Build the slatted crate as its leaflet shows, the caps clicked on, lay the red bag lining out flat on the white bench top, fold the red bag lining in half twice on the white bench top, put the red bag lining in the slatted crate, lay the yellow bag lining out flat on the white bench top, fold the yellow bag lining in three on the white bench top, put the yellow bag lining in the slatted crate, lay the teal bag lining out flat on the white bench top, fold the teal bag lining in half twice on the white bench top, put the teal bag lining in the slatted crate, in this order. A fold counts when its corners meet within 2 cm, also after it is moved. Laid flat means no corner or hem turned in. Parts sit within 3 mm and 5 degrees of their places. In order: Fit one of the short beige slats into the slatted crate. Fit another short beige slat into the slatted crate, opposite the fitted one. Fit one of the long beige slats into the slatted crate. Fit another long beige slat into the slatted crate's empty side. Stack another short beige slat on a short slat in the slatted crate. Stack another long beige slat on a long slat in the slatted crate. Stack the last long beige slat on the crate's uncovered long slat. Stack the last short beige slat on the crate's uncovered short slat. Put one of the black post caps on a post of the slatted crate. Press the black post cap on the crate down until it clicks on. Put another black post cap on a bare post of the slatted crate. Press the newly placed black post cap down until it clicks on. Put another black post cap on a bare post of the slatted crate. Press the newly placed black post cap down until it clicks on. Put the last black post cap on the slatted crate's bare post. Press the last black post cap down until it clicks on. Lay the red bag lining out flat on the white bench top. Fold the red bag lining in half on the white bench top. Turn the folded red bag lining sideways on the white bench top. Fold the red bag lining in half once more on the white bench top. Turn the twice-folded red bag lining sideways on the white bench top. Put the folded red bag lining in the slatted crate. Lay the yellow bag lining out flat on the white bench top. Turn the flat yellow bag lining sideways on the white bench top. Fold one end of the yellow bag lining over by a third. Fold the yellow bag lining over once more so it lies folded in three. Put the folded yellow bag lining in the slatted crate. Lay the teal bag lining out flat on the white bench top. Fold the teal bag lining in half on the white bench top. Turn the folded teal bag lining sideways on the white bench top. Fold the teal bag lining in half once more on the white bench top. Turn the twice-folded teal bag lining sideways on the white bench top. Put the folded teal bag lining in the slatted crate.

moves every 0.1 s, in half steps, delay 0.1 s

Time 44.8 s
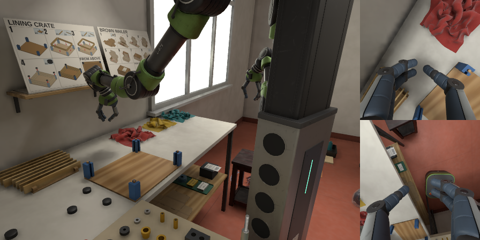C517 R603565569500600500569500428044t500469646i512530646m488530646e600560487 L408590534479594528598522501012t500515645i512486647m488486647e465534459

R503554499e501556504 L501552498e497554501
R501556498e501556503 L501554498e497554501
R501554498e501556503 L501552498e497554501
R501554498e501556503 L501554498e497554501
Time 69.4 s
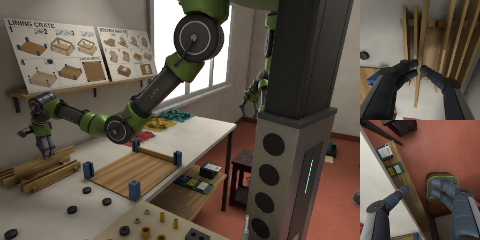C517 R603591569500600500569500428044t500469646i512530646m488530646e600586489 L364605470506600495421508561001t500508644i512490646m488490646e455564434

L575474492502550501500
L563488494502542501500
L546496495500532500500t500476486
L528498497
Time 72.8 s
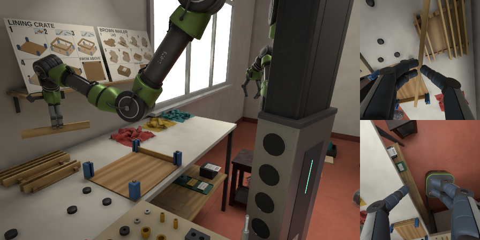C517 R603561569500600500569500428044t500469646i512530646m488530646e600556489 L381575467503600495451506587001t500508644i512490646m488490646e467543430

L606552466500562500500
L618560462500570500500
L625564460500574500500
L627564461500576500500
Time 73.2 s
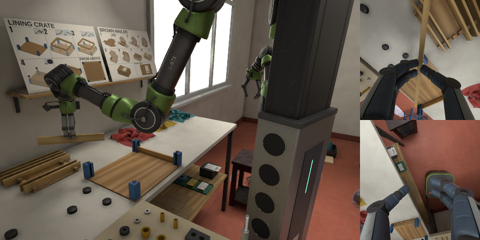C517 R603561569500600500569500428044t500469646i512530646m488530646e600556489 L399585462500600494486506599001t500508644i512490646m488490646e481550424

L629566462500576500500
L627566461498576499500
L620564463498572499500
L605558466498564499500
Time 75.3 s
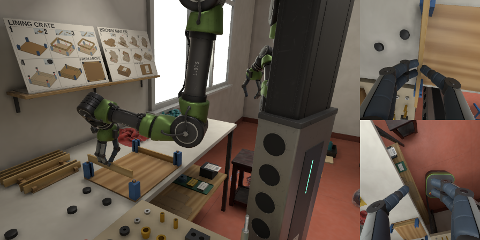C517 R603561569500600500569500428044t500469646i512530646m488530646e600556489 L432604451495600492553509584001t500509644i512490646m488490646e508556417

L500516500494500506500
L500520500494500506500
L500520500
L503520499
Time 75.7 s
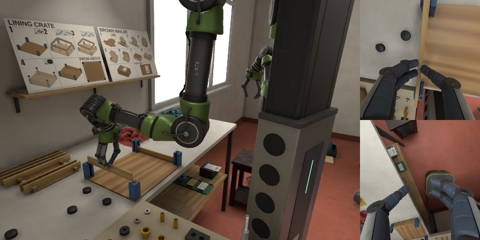C517 R603561570500600500569500428044t500469646i512530646m488530646e600556489 L432607451492599489553514584001t500509644i512490646m488490646e509556416

L503516499
L501512498
hold
hold
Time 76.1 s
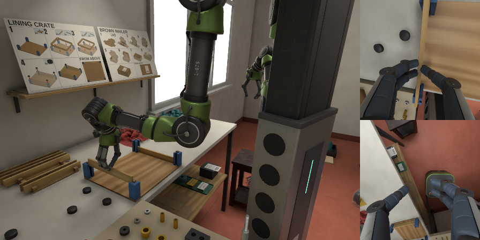C517 R603561570500600500569500428044t500469646i512530646m488530646e600556489 L432610452491599487553515584001t500509644i512490645m488490645e509556416

L501500498
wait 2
L501506498
L501514498
L501530498
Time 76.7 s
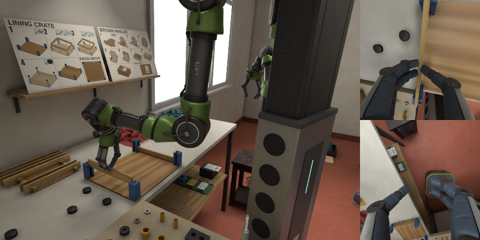C517 R603561570500600500569500428044t500469646i512530646m488530646e600556489 L432611452491599488552515584001t500509644i512490645m488490645e509556416

L503544499
L503554499
L503556499
L501548498
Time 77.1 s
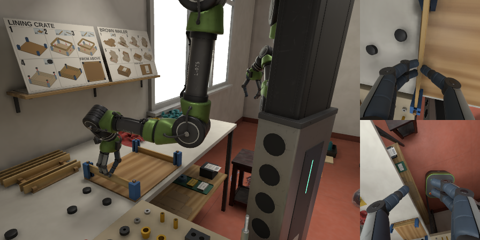C517 R603561570500600500569500428044t500469646i512530646m488530646e600556489 L432618452491599487552515584001t500509644i512490645m488490645e509556416

L501536498500500500500
L501522498
Lt500483492i500518491m500518491
L501504498t500494498i500507498m500506498
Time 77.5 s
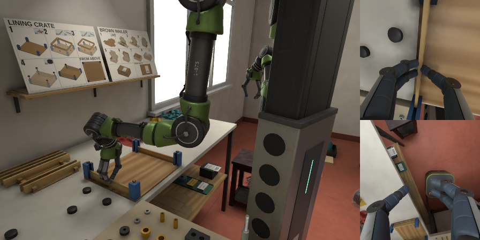C517 R603561570500600500569500428044t500469646i512530646m488530646e600556489 L432624452492599487552515584002t500509644i512490645m488490645e509556416

Lt500501500i500499500m500499500
Lt500502500i500498500m500498500
hold
hold
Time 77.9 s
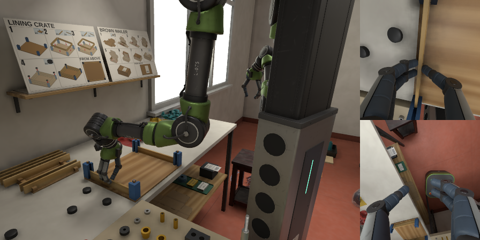C517 R603561569500600500569500428044t500469646i512530646m488530646e600556489 L432624452491599487552515584006t500512645i512488646m488488646e509556416

hold
hold
L503496499t500500499
L503484499
L501468498
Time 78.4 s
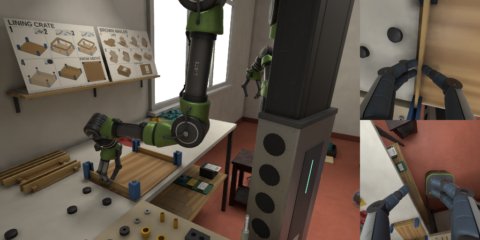C517 R603561569500600500569500428044t500469646i512530646m488530646e600556489 L432624452491599487552515584007t500512644i512488646m488488646e509556416

L496442494500496500500
L488420485502492501500t500501500
L475410468504482501500t500502501i500499500m500499500
L458410450504470501500i500499501m500499501
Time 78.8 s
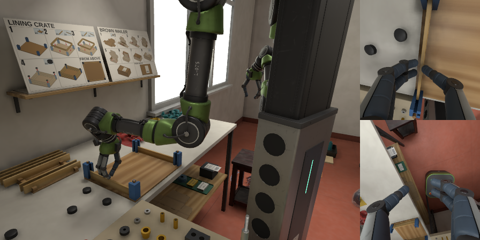C517 R603561570500600500569500428044t500469646i512530646m488530646e600556489 L431614451492599488550515585007t500512644i512488646m488488646e509556416

L438422428506458502500t500502501i500498501m500498501
L420434412506448502500t500502501
L411442402507442504500
L406446396507438504500
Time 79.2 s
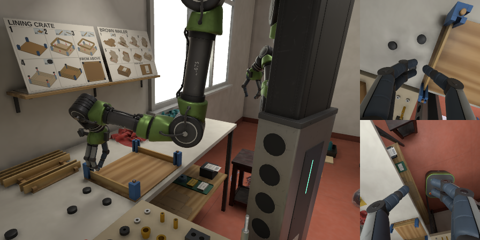C517 R603561570500600500569500428044t500469646i512530646m488530646e600556489 L422603441493599489533513594010t500514645i512486647m488487646e505556416

L407446394507436504500
L407446394507436504500
L407446394505438504500
L407446394505438504500
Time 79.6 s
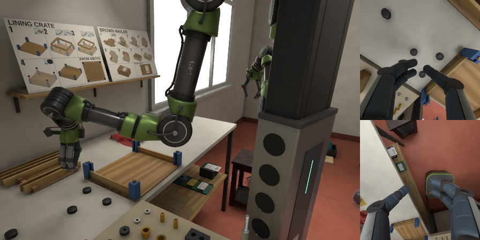C517 R603561569500600500569500428044t500469646i512530646m488530646e600556489 L405593422495600492493508599011t500515645i512486647m488486647e492554414

L407448394506438502500
L407448394506436502500
L407446394506436502500
L407446394506436502500
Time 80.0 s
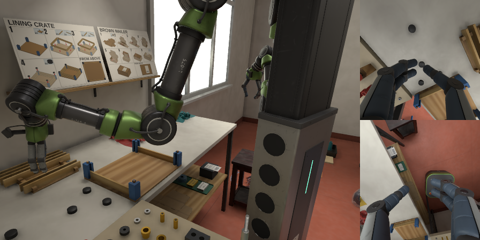C517 R603561569500600500569500428044t500469646i512530646m488530646e600556489 L391586408497600493463505593011t500515645i512486647m488486647e482551410

R503500499 L407446394504438501500
L408446397504438501500
L416450406504442501500
L425454415503448503500
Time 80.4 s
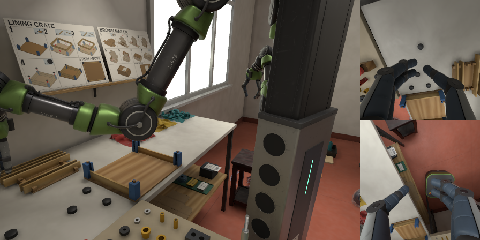C517 R603561569500600500569500428044t500469646i512530646m488530646e600556489 L374576388499600496429502571011t500515645i512486647m488486647e465542401

L444464435501460503500
L463474454499472502500
L481484475
hold
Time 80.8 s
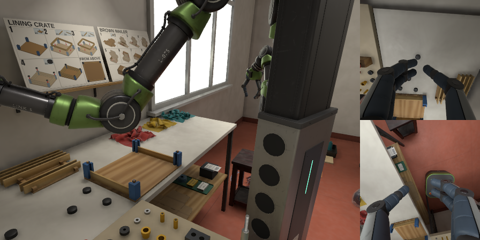C517 R603561569500600500569500428044t500469646i512530646m488530646e600556489 L364571378499600497415501553011t500515645i512486647m488486647e459537397

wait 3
L503498499
hold
L504498499
hold
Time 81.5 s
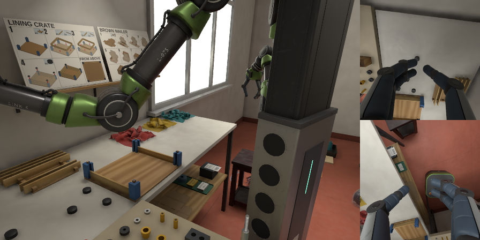C517 R603561569500600500569500428044t500469646i512530646m488530646e600556489 L363571377499600497415501552011t500515645i512486647m488486647e458536397

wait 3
R503506499 L503504499
R503518499e500518500 L503516499e500518500
R503536499e500536500 L503532499e500534500
R504552501e500550500 L504548501e500550500
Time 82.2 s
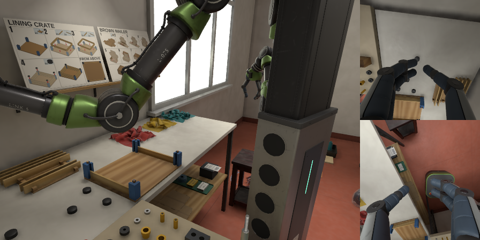C517 R603562569500600500569500428044t500469646i512530646m488530646e600556488 L364572377499600497415501552011t500515645i512486647m488486647e458537397

R504562501e499554496 L504560501e502556501
R504564501e498554493 L502562501e502556501
R503562499e499554496 L503560499e502556501
R503558499e499554497 L503554499e500554500
